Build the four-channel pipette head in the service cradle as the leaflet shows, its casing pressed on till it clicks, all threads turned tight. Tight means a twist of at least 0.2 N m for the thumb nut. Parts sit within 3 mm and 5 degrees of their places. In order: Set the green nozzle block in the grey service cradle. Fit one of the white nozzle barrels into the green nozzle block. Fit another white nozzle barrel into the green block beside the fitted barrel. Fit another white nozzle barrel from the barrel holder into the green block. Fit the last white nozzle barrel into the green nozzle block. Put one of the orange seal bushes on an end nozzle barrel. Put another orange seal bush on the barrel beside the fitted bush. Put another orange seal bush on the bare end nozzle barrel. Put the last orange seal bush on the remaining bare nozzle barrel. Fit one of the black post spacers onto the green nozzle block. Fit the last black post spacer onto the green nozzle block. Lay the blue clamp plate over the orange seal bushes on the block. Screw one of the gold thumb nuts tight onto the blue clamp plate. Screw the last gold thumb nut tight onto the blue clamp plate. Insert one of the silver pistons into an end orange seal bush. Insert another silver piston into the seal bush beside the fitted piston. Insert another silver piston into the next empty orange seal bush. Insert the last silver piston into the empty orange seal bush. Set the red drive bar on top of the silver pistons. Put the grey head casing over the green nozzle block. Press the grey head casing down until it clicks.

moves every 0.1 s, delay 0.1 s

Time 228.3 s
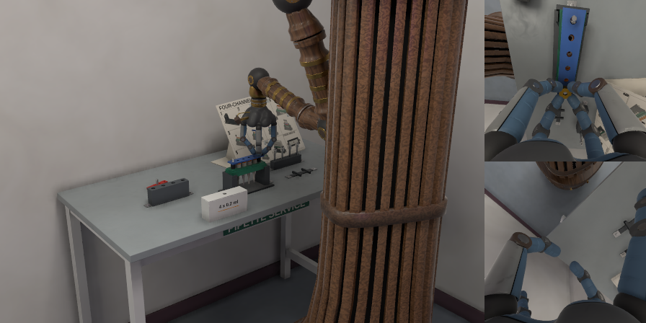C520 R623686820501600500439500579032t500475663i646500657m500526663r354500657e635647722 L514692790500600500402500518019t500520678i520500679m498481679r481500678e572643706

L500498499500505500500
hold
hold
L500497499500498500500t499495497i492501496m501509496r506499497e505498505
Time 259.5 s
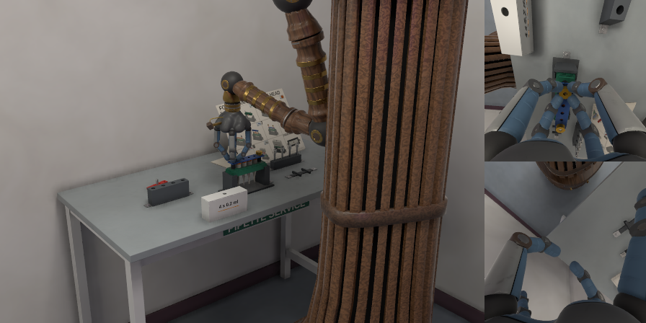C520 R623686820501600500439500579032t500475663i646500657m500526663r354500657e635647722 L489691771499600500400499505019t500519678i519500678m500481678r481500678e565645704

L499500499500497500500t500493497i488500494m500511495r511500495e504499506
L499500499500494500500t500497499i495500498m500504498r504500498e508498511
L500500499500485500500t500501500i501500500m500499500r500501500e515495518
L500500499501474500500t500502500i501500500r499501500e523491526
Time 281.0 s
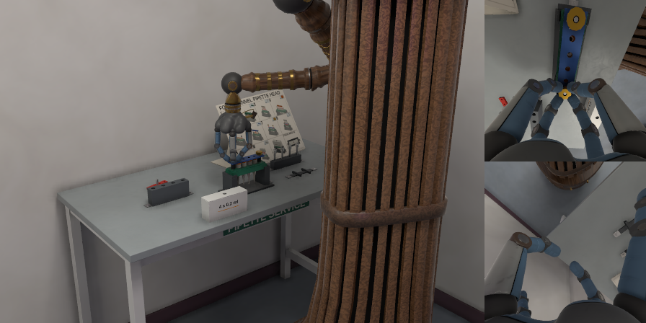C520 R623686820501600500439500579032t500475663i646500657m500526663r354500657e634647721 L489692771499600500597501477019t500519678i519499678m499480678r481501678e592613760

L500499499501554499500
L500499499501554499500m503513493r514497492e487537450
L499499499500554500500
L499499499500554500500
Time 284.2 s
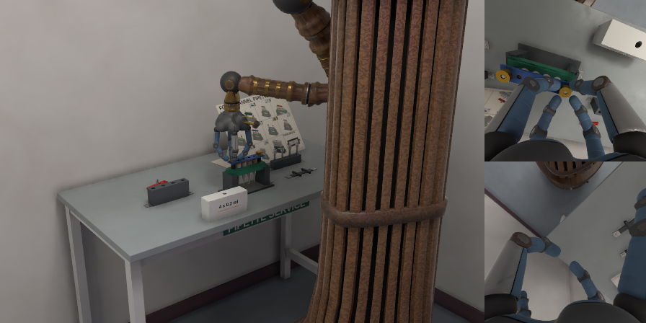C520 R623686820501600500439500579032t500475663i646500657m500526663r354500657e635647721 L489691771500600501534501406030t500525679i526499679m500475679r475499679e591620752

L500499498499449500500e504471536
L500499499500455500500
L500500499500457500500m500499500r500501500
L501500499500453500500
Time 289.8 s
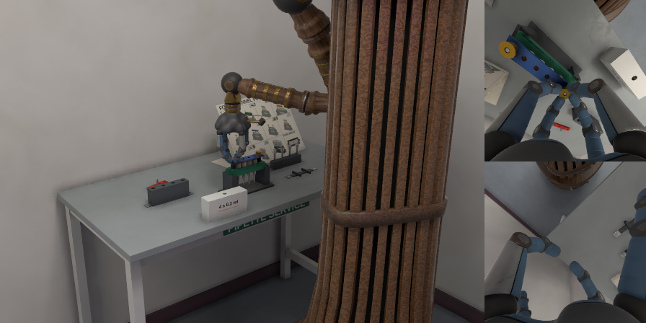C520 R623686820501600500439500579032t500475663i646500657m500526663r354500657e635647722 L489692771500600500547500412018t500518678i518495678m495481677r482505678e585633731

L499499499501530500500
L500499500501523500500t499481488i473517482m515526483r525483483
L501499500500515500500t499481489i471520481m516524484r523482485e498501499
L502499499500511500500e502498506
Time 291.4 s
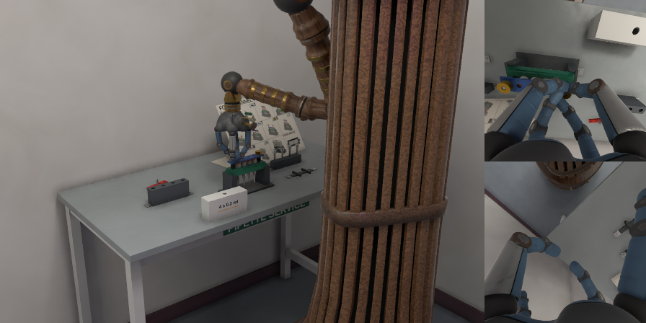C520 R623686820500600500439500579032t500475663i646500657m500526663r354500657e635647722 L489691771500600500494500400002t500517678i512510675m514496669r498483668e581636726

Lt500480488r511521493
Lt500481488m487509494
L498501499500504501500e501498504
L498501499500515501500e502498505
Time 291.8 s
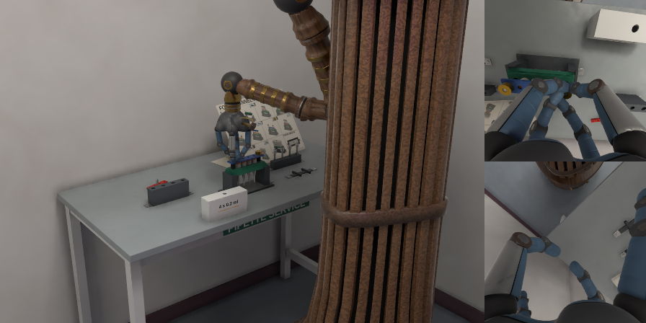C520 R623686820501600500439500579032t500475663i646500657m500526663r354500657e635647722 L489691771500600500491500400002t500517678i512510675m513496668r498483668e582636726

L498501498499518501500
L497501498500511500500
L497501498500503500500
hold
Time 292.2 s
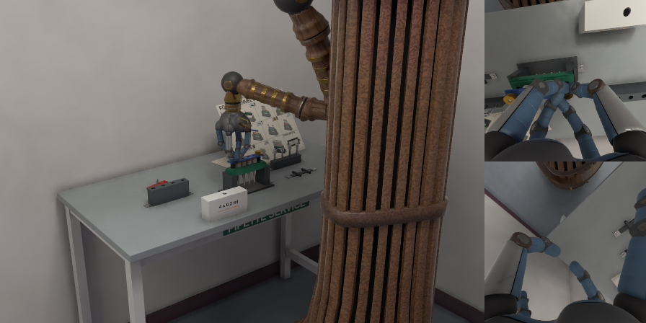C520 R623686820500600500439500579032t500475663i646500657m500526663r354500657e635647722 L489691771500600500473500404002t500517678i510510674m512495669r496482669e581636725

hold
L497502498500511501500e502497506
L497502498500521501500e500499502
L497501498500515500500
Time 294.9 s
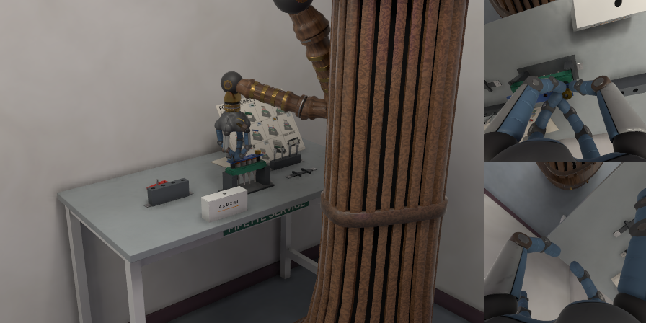C520 R623686820501600500439500579032t500475663i646500657m500526663r354500657e635647722 L489691771500600500465500406019t500525678i521503674m510487669r491482670e583635728

L499500498500480500500i505498502m494489507r486507507
L500500499500471500500m495496504r493508504
L500500499500462500500i500500502r497507502
L500499499500456501500i501499502m497499502r498507502
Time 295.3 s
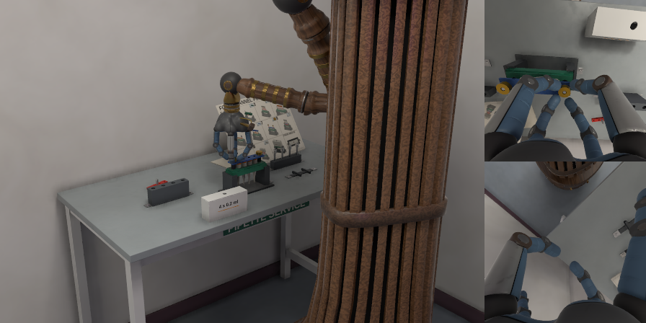C520 R623686820501600500439500579032t500475663i646500657m500526663r354500657e634647722 L488691771500600500507500400030t500526678i526501677m503477676r478493677e587629739

L500499499500455501500i501498502m497498502r497506502
L500499499500455500500e508473539
L500499499500455500500r498503501
L500500499500455500500i499500500
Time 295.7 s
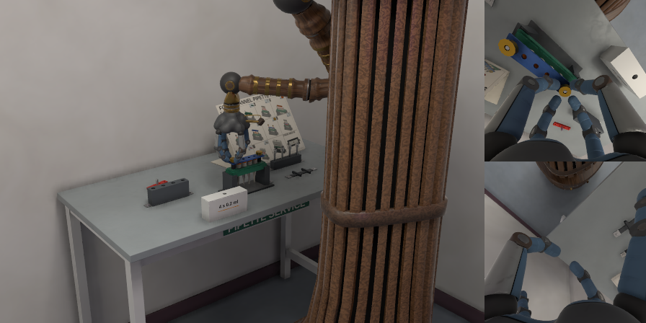C520 R623686820501600500439500579032t500475663i646500657m500526663r354500657e634647721 L488691771500600501569501428032t500526678i527499679m500475678r476499679e591617757

L500500499500455500500
L500500499499463500500
L500501499499481501500
L500502499t500499500i499501500
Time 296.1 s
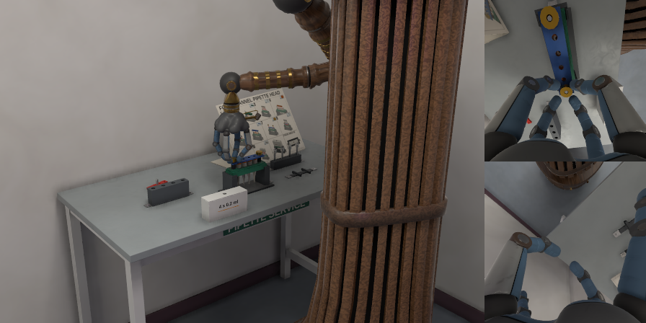C520 R623686821501600500439500579032t500475663i646500657m500526663r354500657e634647721 L488692771500600500596500471032t500526678i526499679m500475678r475499679e591606770

hold
Lt500496499i494501498m500505498r506501497
Lt500490495i485500492m500515493r515501492
Lt500501501i501500501m500499501r498500501
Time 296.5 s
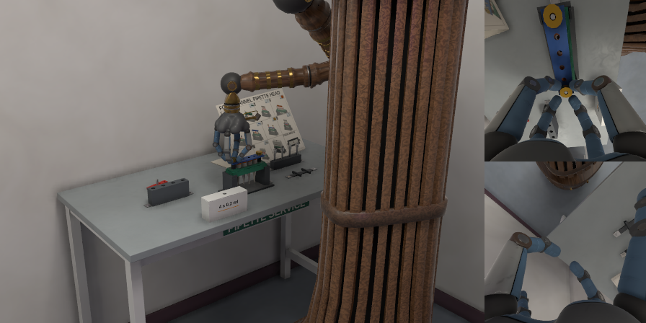C520 R623686820501600500439500579032t500475663i646500657m500526663r354500657e634647721 L488692771499600500596501471024t500523678i521500677m500480676r480500676e591606769

Lm500499503r495500502
L499499499500501500500t500497499i496501499m500501500r504500499
Lt500489494i483500491m500515491r517500491
L500501499500502500500t500482490i474500484m500524484r527500484
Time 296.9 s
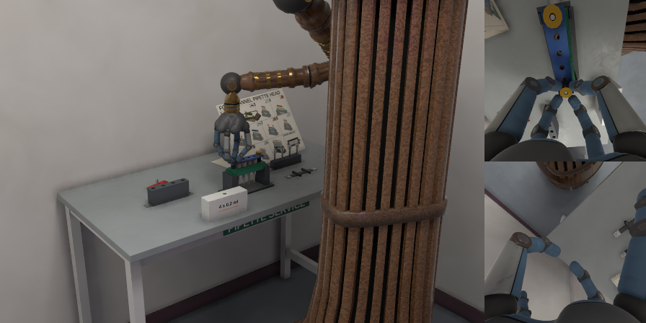C520 R623686820501600500439500579032t500475663i646500657m500526663r354500657e634647721 L488692771499600500595500470021t500523678i520500677m500482676r480500677e591606769

L500500499501503500500t500483490m500520487r523500486
L499499499501504500500i478501486m501518489r522501486
L499499499500509500500
L499499499500519500500
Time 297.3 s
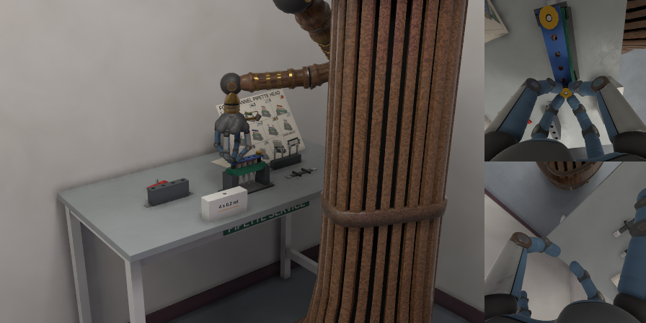C520 R623686820501600500439500579032t500475663i646500657m500526663r354500657e634647721 L488692771500600500593500463019t500522677i519498676m499483675r481500676e591608767

L499499498500527500500i479503487
L500499498500529500500
L500499499500529500500i478507486m505518489r520498487
L500499499500529500500i478510486m507517489r519496488
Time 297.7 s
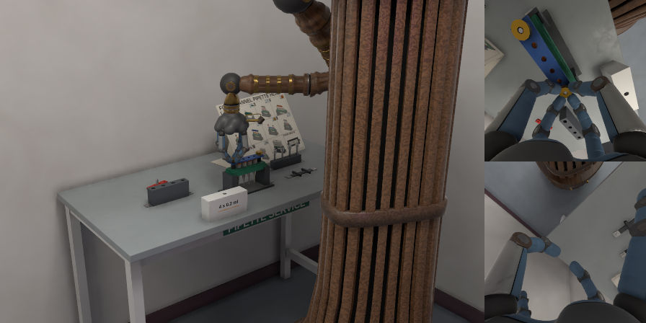C520 R623686820501600500439500579032t500475663i646500657m500526663r354500657e634647721 L488692771500600499570500429018t500521677i519494676m495484674r483503675e591616757

L500499499501529500500
L500499499501529500500i478515487m510516490r518494489
L500499498500530500500t500484491i479518487m511516490r517492490
L500499498500530500500i479520486r517490489
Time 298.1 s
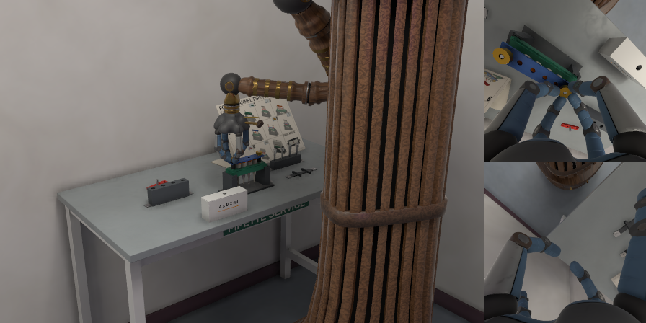C520 R623686820501600500439500579032t500475663i646500657m500526663r354500657e634647721 L488692771499600500533500406016t500522677i519490676m496486674r485505674e589625745

L501499499500526500500i478522486m511514491r516488490
L501500499500518500500i478523485m510511493r513493491
L500500498500512500500t500481488m510509494r510497494
L500500498500510500500
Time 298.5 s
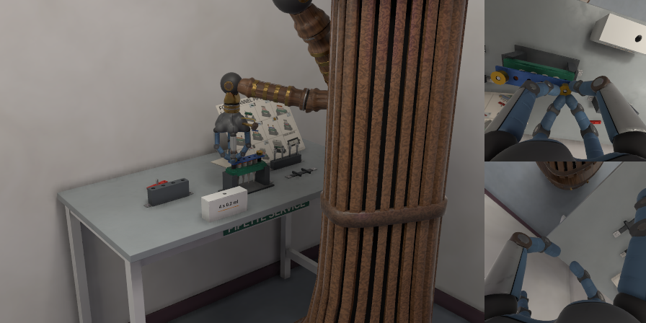C520 R623686820501600500439500579032t500475663i646500657m500526663r354500657e634647721 L488692771499600500505500400015t500523678i519492675m497488672r487498673e587629738

L500500498500510500500t500480488m511508495
L500500497500510500500
L500500497500510500500t499481489m510505497r515501490
L500499499500500500500
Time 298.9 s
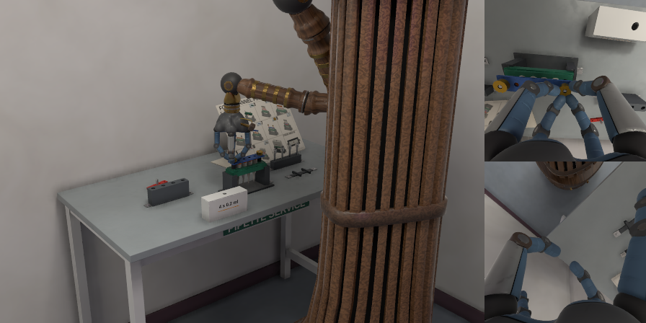C520 R623686820501600500439500579032t500475663i646500657m500526663r354500657e634647721 L488692771499600500490500400017t500523678i518491675m498487673r487500673e585631734

Lm511507496r514497492
hold
Li479522486m504508496r514497491
hold
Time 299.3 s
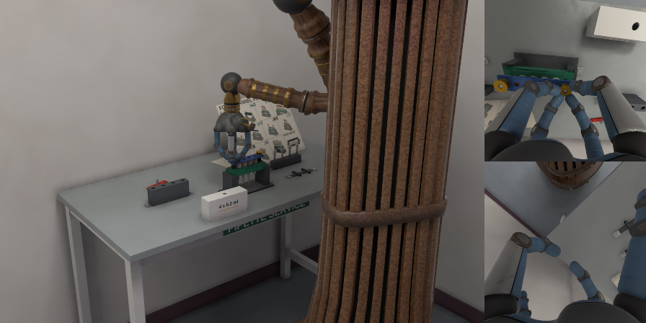C520 R623686820501600500439500579032t500475663i646500657m500526663r354500657e634647721 L488692772499600500494500400018t500524678i519493675m503486674r487500673e586631735

Lt500482490i479516487m502507496
L500500498500500500500t500492496i491505495m501503498r506499496
Lt500501500i500501500m501500500r500500501
Li501501500m500499500r499500500
Lt500502500i502502500m501499500r499500500
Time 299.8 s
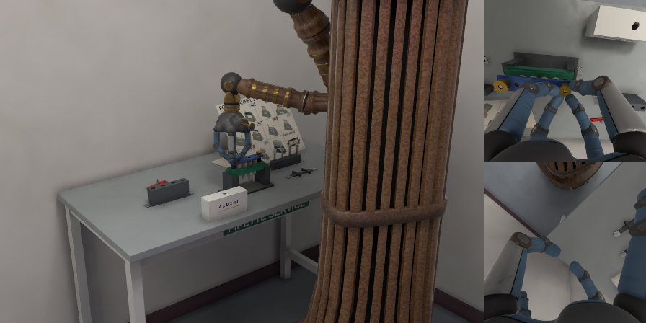C520 R623686820501600500439500579032t500475663i646500657m500526663r354500657e634647721 L488692772499600500494500400021t500525678i520491676m503484675r485500674e586631735

L501499497r499500499
L502499497m501500499
L503499497t500499500
L503500497500500499500t500499500
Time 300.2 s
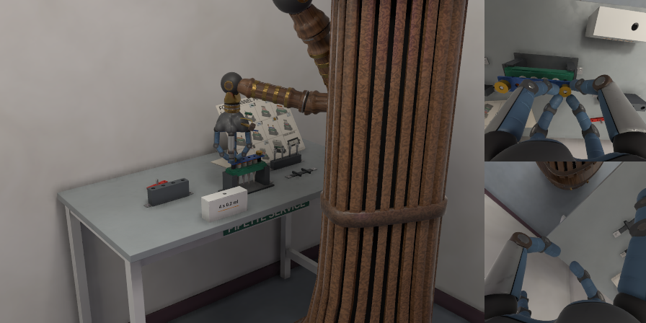C520 R623686820501600500439500579032t500475663i646500657m500526663r354500657e634647721 L489692771499600500494500400024t500526678i521492676m503482675r482499674e586631735

Lr502501499
hold
Lm501502498r504501498
hold
Lm501503498r504502498
Lr505502498
hold
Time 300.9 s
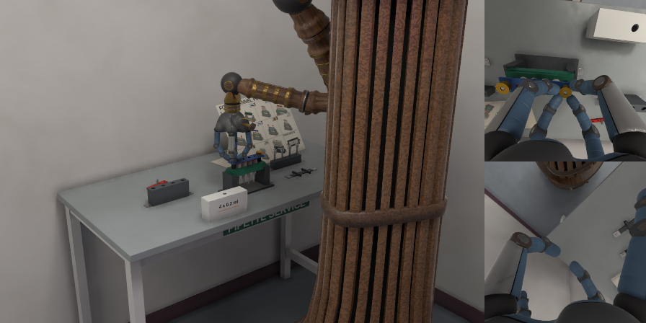C520 R623686820501600500439500579032t500475663i646500657m500526663r354500657e634647721 L489692771500600500493500400023t500525678i521492676m504482674r482499674e586631735

L501500498500499500500t500507500i509502501m499492501r494502500
Lt500509501i514505502m498485503r487502502
L501499498i513506502m497482504r483502503
Li507505502m497488504r487500504
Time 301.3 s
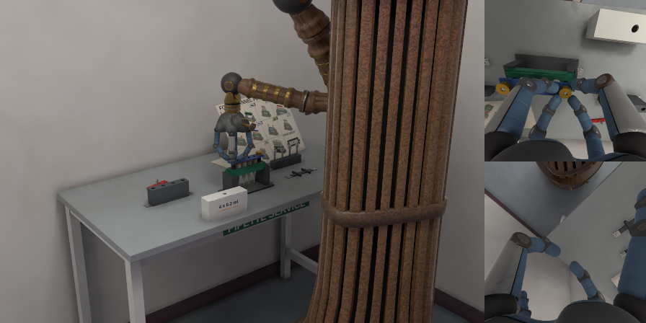C520 R623686820501600500439500579032t500475663i646500657m500526663r354500657e634647721 L489692771500600500494500400040t500532678i531496677m502473675r474501675e586631735

L500497499m498495502r494499502
L500497499t500501500m499499501r498499501
L500496499r500499501
L500495499
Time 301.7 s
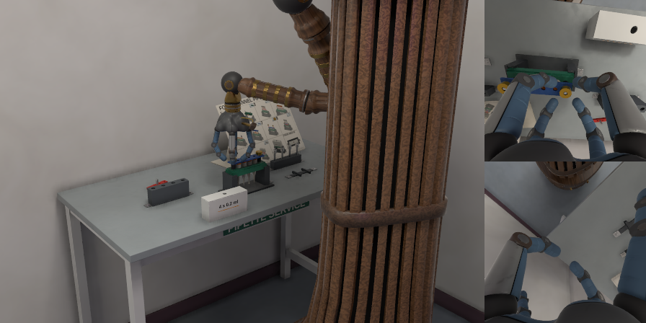C520 R623686820501600500439500579032t500475663i646500657m500526663r354500657e635647721 L489691771500600500494500400050t500534679i535500678m500465678r465500678e586631735

hold
hold
L500499499
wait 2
L500502499501500500500t500499500r501500500
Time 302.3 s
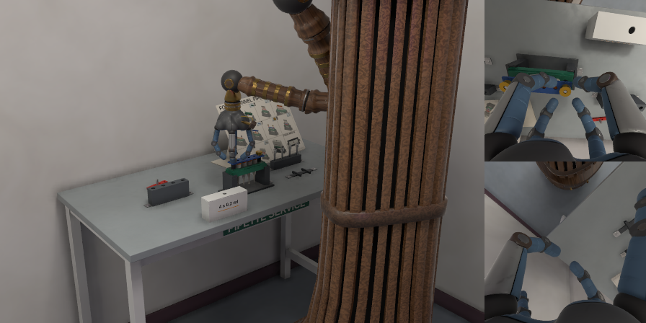C520 R623686820501600500439500579032t500475663i646500657m500526663r354500657e635647721 L489690771500600500494500400050t500535679i535500678m500465678r465500679e586631735

L499503500t500495500i496500500m500506500r505500500
L500504499m500509500
L500503499t500495500i496500500m500504500r505500500
L500502499t500495500i496500500m500504500r505500500
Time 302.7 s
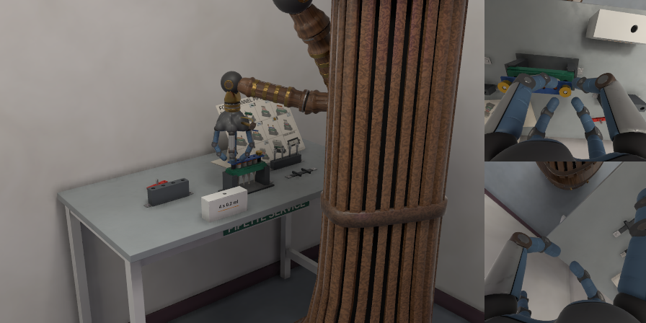C520 R623686820501600500439500579032t500475663i646500657m500526663r354500657e635647721 L489691771500600500494500400040t500530679i532500679m500471679r469500679e586630735

L500502499i496500500m500503500
Lt500498500i496500500
Lt500494497i491500496m500509496r510500495
Lt500501500i498500500m500501500r501500500
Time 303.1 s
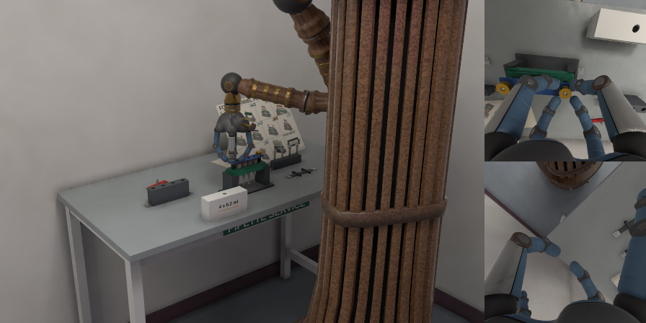C520 R623686820501600500439500579032t500475663i646500657m500526663r354500657e635647721 L489692771500600500494500400033t500526679i527500678m500474678r474500679e586630735

Lt500501501m500499501
Lm500496502
Lr497500501
Lr497500501
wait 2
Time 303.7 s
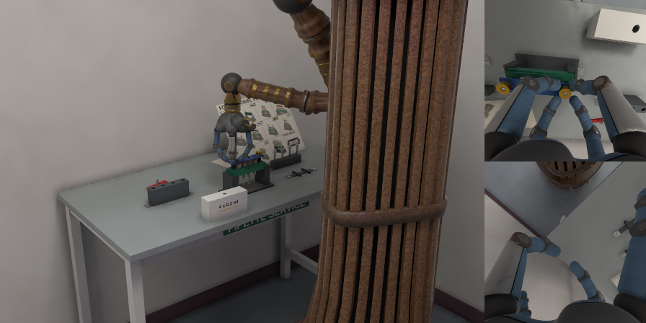C520 R623686820501600500439500579032t500475663i646500657m500526663r354500657e635647721 L489692771500600501494501400032t500526679i525500678m500474678r474500679e586630735

Li501500501m500498501r500500499
L500501499r501500500
hold
Li502501501
hold
Lt500494500i496500501m500504501r505500500
hold
Lt500494499i495500500m500505500r506500499
Lt500499500i494500500m500506500r501500499
Li495500500m500506500
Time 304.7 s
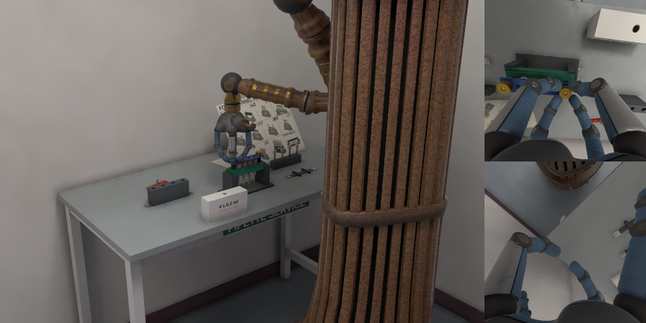C520 R623686820501600500439500579032t500475663i646500657m500526663r354500657e635647722 L489692771500600501494501400023t500521679i521500679m500479679r476500680e586631735

Lt500498500i499500500m500501500r503500499
Lt500491495i490500494m501510494r515500493
Lt500483490i480499487m501520487r524500487
Lt500478487i472500482m501528482r528500483
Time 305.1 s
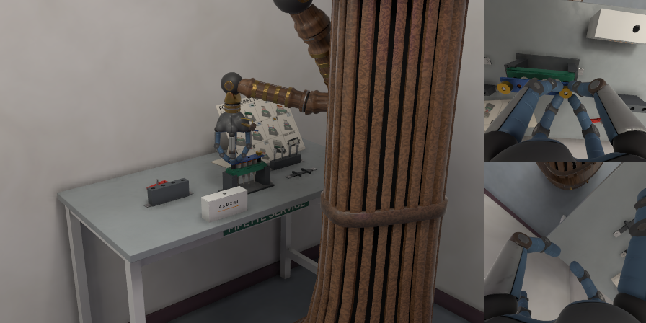C520 R623686820501600500439500579032t500475663i646500657m500526663r354500657e635647722 L489692771500600501494501400020t500521679i519500679m499481679r480500678e586631735

hold
L500500499500501500500i474500483r526501484
L500500499500502500500
L500500499501503500500
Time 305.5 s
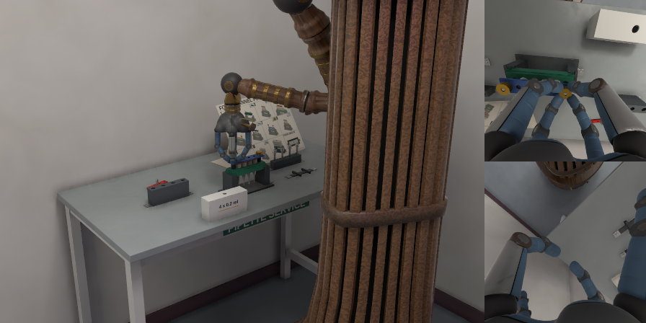C520 R623686820501600500439500579032t500475663i646500657m500526663r354500657e635647722 L489692771500600500493500400019t500520679i518500678m499482678r481499678e586631735

L499500499501505500500
L499500499501508500500
L500500499501510500500
L500500499501512500500t500479487i475502483m503527482
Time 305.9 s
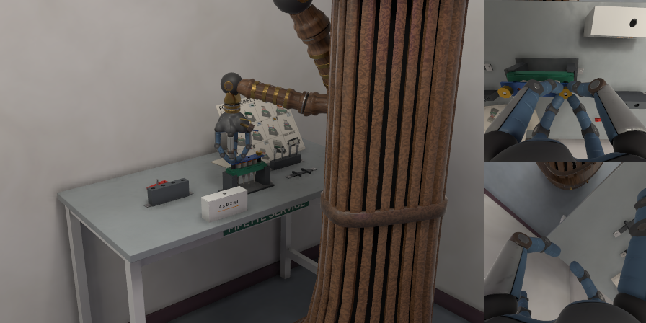C520 R623686820501600500439500579032t500475663i646500657m500526663r354500657e635647722 L489692771500600500483500401019t500520679i518498678m498482678r481501678e585632733

L499500499500514500500
L500500499500514500500i475504484
L500500499501514500500i475505484m506526483r525497484
L499500499501514500500
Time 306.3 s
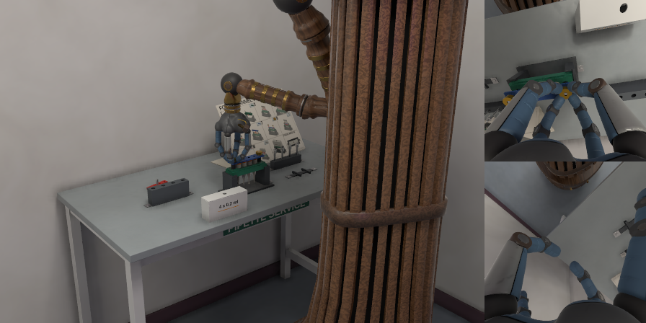C520 R623686820501600500439500579032t500475663i646500657m500526663r354500657e635647722 L489692771500600500464500407018t500520679i518496677m496482678r481504678e583635728

L499500499501515500500i475508484m508526483r525494484
L500500499500515500500e499501500
L500500499500515500500i475511484m511526483r525492485e501499504
L500500499500512500500
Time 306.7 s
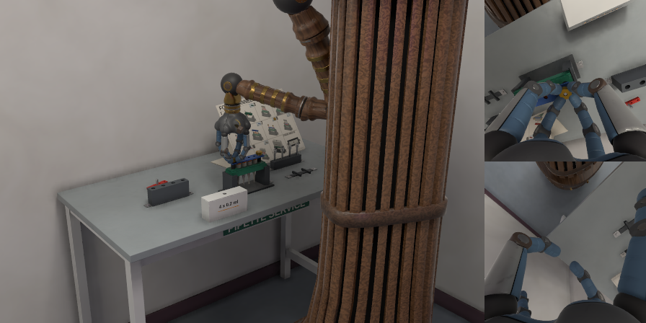C520 R623686820501600500439500579032t500475663i646500657m500526663r354500657e635647722 L489692771500600500445500417018t500519678i518494677m494482677r482505677e582635727

L500500499500509500500i475515484m514526483r524489485
L501500498500506500500i474516483r523487485
L501500498500505500500i474518483m515526483r523486486
L501500498500506500500r522485486e500500500
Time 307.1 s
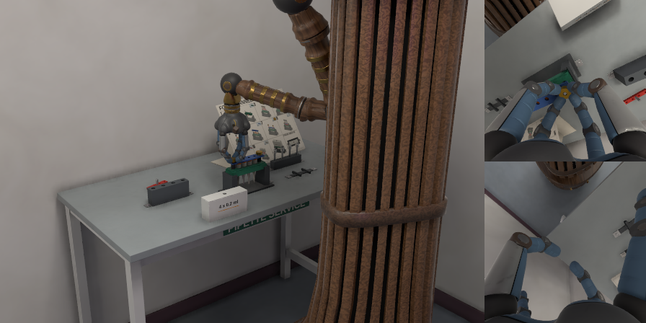C520 R623686820501600500439500579032t500475663i646500657m500526663r354500657e634647722 L489692771500600500437500422017t500519678i518493678m494483677r483506677e581636725

L501500499500506500500t499479487i474520482m516525483r522484486
L501500499500507500500t499479487i473521482m517525483r521483486e502498504
L501500498500511500500t499479488r521482487e502498502
L500501498500512500500t499480488m517524484r520483487
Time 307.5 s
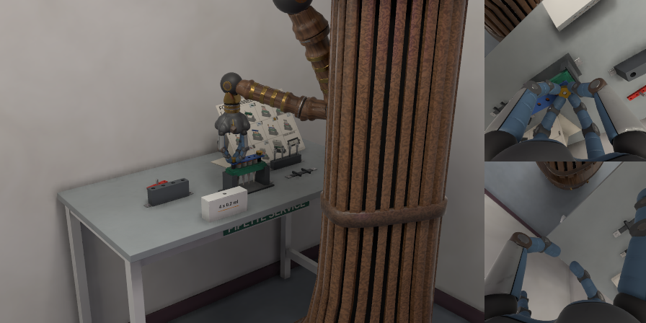C520 R623686821501600500439500579032t500475663i646500657m500526663r354500657e635647721 L489692771500600500429500429016t500520679i519493678m495484677r484495676e582635727

L500501498501510500500t499479487m518522485r517495489
L500501498501507500500
L499500499500498500500t499478486i472521481m518522485r516496490
L498499498t499478487i475517483m505518489r509507496
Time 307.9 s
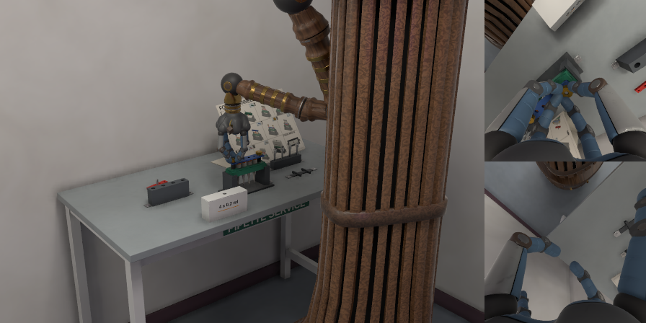C520 R623686820501600500439500579032t500475663i646500657m500526663r354500657e634647721 L489692772501600501425501434015t500521679i517498677m507486675r491487671e582636726

Li474516482r504510499
Lt500476485i473503482m493511494r506516498
Lt500478487i479486487m488508496r508520496
Lt500485492i486495492m496505498r506512498
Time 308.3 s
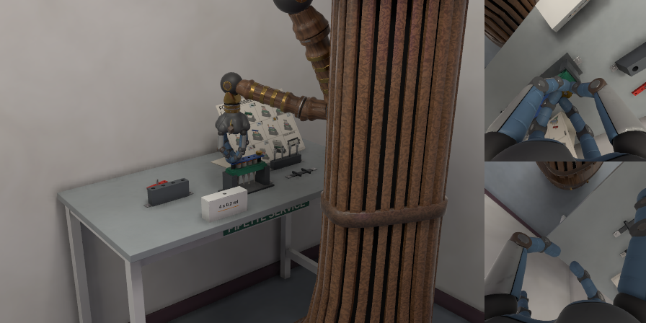C520 R623686820501600500439500579032t500475663i646500657m500526663r354500657e635647721 L489692771501600501426501433007t500519678i513513675m515492671r490485672e581636726

L500501500499500501500t500497498i497499498m498502499r502503499
L500501500t500501500i501501500m500500499r499500500
L500500500t500501500i501501500m500499500
L500499499t500501499i501500499m500498500r497501500
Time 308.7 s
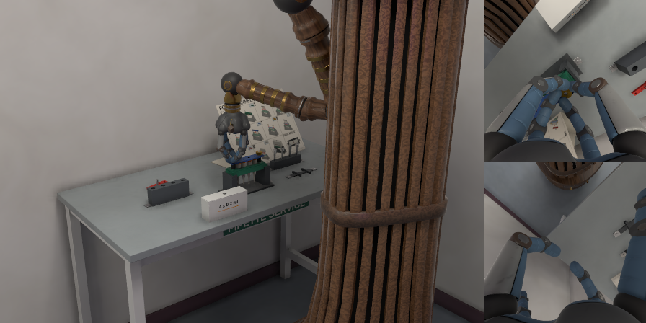C520 R623686820501600500439500579032t500475663i646500657m500526663r354500657e635647722 L489692771500600499426500433010t500522679i515514675m516492671r490484672e581636726

L500498499t500502499i502500499m499497500r496501500
L500497499t500506500i508496501m496488503r489504503
L500495499t500512500i515491503m490479506r481509505
L500495499i515490503m489480506r482511505
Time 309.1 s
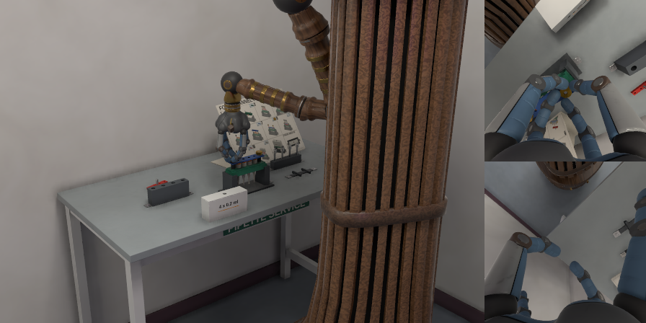C520 R623686820501600500439500579032t500475663i646500657m500526663r354500657e634647722 L489691771500600500426500433027t500528679i523510676m511481674r479489674e581636726

Li511491502m490485504r487510504
Li506495501m494492502
Li503497501r496503501
Li502498501m498498501r498502501
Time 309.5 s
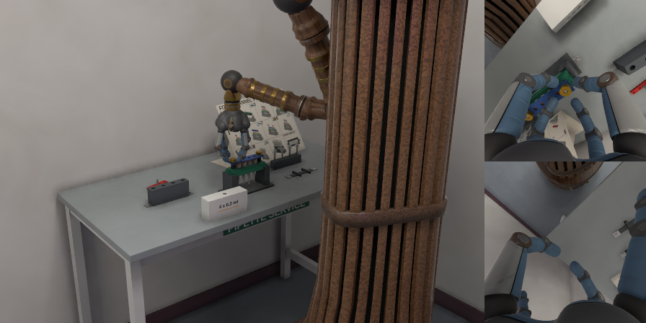C520 R623686820501600500439500579032t500475663i646500657m500526663r354500657e634647721 L489690771500600500426500433048t500534678i534501678m501466678r466499678e581636726

hold
hold
L500501499t500497500i497500500m500503500r503500500
L500503499501500500500t500496500i495500500m500504500r505500500
L500503499m500504500r505500500
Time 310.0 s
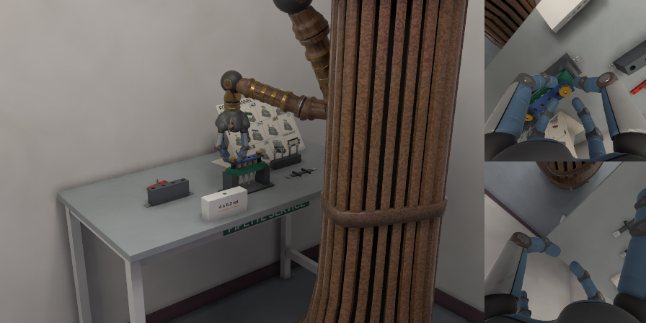C520 R623686820501600500439500579032t500475663i646500657m500526663r354500657e634647721 L489691771500600500426500433045t500532678i532500679m500467679r468500679e581636726

L500503499t500496500i495500500m500504500r505500500
L500503499t500496500i496500500m500505500r504500500
Lt500499500i499500500m500501500r501500500
Lt500491496i485500493m500515493r516500493
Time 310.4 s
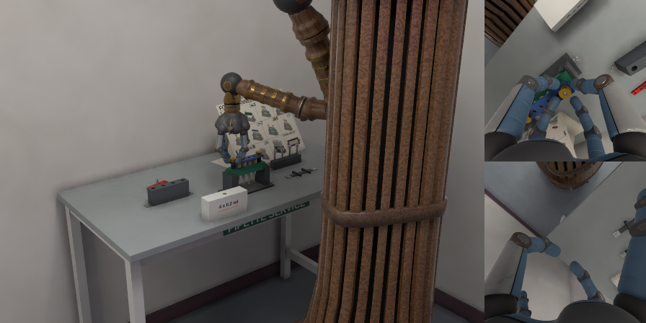C520 R623686820501600500439500579032t500475663i646500657m500526663r354500657e634647721 L489692771500600500426500433036t500528678i528500679m500472679r472500679e582636726

Lt500479488i468500481m500531482r532500481
Lt500471482i459500471m500540472r541500471
Lt500481488i469499478m500529480r531500478
Lt500488493i476499485m500521487r523500485
Lt500491495i481499489m499516490r518500489
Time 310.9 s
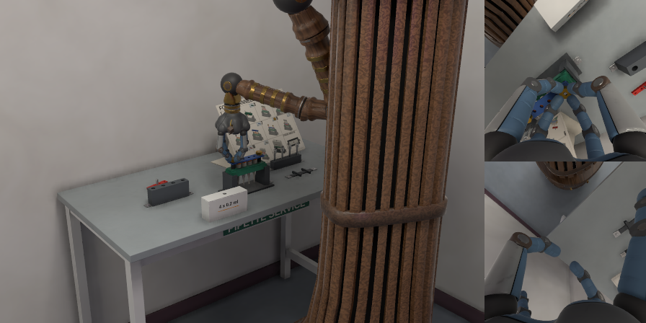C520 R623686820501600500439500579032t500475663i646500657m500526663r354500657e634647721 L489692771500600500426500433018t500520675i519501675m500482674r482500675e582636726

Lt500492496i482499490m499515492r517500490
Lt500492496i483499490m499514492
L500500499500502500500t500493496i484499491m500513493r515500491
L500500499500506500500t500495497i486499492m500511494r513500493e500500501
L500500499500509500500t500496498i488499494m500509495r511500494e502498505
L500500499500512500500i490499495m500508496r510499495e501498503
